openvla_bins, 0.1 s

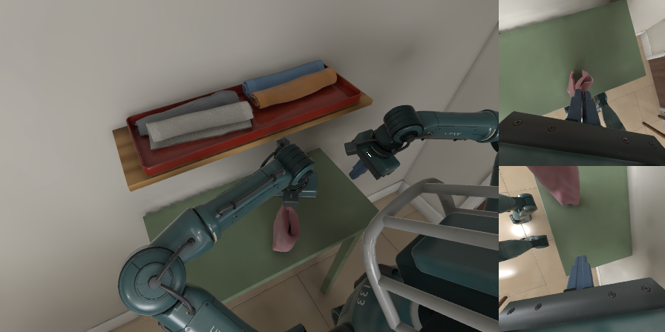R 283 21 779, -17 52 83, -44 -80 41, 0. L 101 80 731, 9 40 91, 99 3 -11, 5. Base. Camera 836, -1 -67 -75

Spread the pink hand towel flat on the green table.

128 129 129 128 128 128 70 128 128 126 128 127 126 11 128 128 128
